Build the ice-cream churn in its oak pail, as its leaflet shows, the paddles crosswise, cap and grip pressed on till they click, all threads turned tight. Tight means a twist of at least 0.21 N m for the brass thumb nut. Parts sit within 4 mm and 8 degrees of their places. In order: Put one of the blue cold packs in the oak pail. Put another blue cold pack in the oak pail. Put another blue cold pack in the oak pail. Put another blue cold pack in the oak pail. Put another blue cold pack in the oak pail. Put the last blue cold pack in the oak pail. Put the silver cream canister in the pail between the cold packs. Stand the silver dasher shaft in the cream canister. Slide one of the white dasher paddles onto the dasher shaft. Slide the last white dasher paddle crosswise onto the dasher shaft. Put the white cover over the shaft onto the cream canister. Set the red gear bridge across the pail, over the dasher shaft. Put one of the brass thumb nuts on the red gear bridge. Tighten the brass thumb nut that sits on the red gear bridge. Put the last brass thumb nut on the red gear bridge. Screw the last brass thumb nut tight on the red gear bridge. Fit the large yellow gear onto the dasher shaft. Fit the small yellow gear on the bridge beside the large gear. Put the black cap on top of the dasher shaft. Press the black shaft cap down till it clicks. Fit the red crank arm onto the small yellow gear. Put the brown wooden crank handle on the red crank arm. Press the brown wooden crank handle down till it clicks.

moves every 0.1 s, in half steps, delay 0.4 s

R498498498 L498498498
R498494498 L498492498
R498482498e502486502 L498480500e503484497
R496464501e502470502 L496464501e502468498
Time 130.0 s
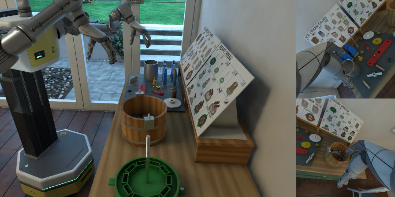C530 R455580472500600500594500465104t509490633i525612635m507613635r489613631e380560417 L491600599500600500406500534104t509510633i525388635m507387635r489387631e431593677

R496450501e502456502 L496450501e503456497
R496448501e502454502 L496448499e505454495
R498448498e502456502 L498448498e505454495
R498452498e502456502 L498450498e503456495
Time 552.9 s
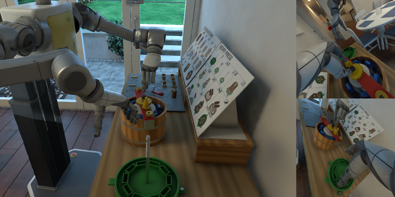C530 R480603383500600500578500563104t509490633i525612635m506613635r489613631e377551343 L504605454493598481510520598016t515472634i516426636m507453580r489457571e497586571

hold
hold
Lt501493500i500488501m499501505r500500502
Lt505470497i501461497m498491532r500501517
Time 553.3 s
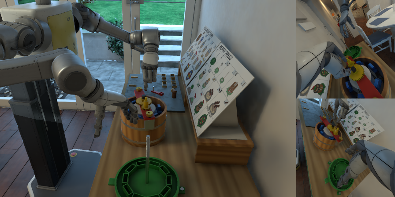C530 R480603383500600500578500563104t509490633i525612635m506613635r489613631e377551343 L504604455495597476495523597016t515472634i516426636m507453580r489457571e495590573

Lt511445484i504438484m496445555r496473551
Lt513436471i510436471m496397535r493418551
Lt510453473i510457473m500397502r492394521
Lt507472478i508480483r495412483
Lt501494495i504496497m502481488r499468484
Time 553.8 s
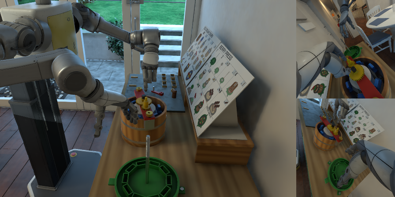C530 R480603383500600500578500563104t509490633i525612635m506613635r489613631e377551343 L504604455495597476496524597014t516464634i516412637m506454589r490458575e495590573

Lt500500499i498512512m500500499r500493494
Lt497515502i491544529m499541518r501521513
Lt496531493i490576529m500592503r504574513
Lt494547484i494583515m502601466r507602477
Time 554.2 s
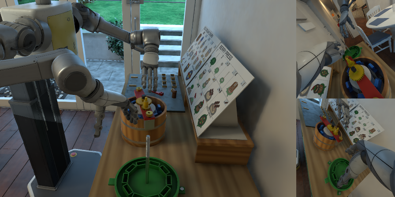C530 R480603383500600500578500563104t509490633i525612635m506613635r489613631e377551343 L504604455495597476496524597038t529400606i527348608m504345620r481357618e495590573

Lt495539484i499560501m503567447r507581450
Lt498521484i502533496m502523459r504534448
Lt499507493i501512497
Lt500503497m500501496r500500491
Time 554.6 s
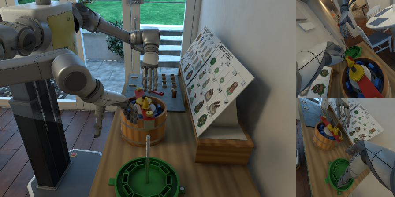C530 R480603383500600500578500563104t509490633i525612635m506613635r489613631e377551343 L504604455495597476496524597008t528410605i519387634m504385635r482376626e495590573

L498502502t500502498i500503499
L498516502i500501500m500500499
L498530502t500500498
L498532502
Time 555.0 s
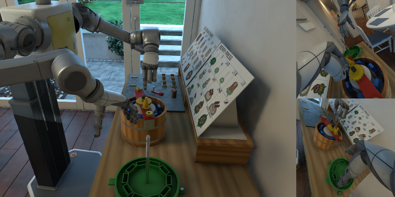C530 R480603383500600500578500563104t509490633i525612635m506613635r489613631e377551343 L504604455495597476496524597000t523450590i518445636m507453582r489457574e495590573

L498526504
L498518504
L498514502
L498514502
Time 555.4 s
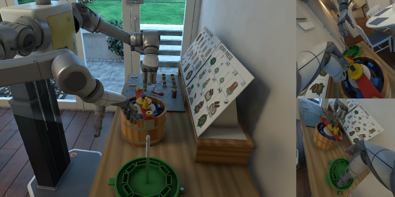C530 R480603383500600500578500563104t509490633i525612635m506613635r489613631e377551343 L504608454495597476496524597000t522452588i519448635m507453580r489457571e494592573

L498520502
L500524504
L500528504
L500528504i500501500
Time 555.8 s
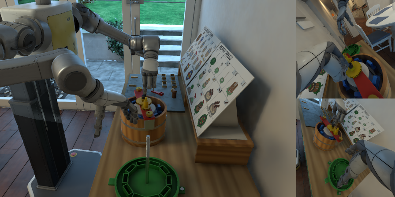C530 R480603383500600500578500563104t509490633i525612635m506613635r489613631e377551343 L504612454495597476496524597000t522452587i519448635m507453580r489457571e492595574

hold
hold
L500516502
L500506504
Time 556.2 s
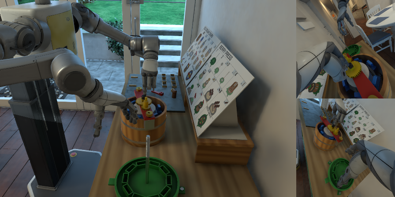C530 R480603383500600500578500563104t509490633i525612635m506613635r489613631e378551343 L504612454495597475496525597000t522452587i518447635m507453580r489457571e492595574

L498496504
L498482504506500498500
L496458500516500497500
L496442498528500493500
